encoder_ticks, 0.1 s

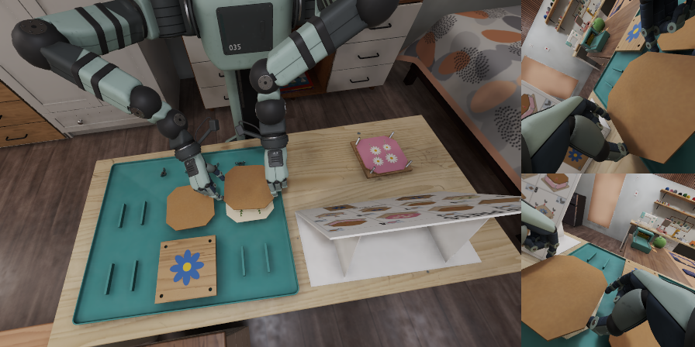R joints 109 50 55 123 29 29 -16, 491 -116 66, 4 47 -88, 100 -8 0, 30, tips 12 10 104, 13 68 106, 5 37 62, -9 34 55. L joints 116 5 59 107 64 20 3, 500 28 68, 1 10 -99, -100 8 -1, 30, tips 13 -10 105, 12 -68 106, 5 -36 62, -9 -34 55. Torso joints 658. Base. Camera 796 -21 619, -52 2 -85, 11 99 -4
3292,2613,2671,3451,2382,2375,1864,30,12,10,104,13,68,106,5,37,62,-9,34,55,3364,2109,2715,3260,2773,2278,2082,30,13,-10,105,12,-68,106,5,-36,62,-9,-34,55,658,0,0,2048

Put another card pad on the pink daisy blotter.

3292,2613,2670,3454,2382,2377,1867,29,15,11,104,13,68,106,5,37,62,-9,34,55,3364,2107,2717,3262,2776,2276,2087,30,15,-9,105,13,-68,106,5,-36,62,-9,-34,55,658,0,0,2048
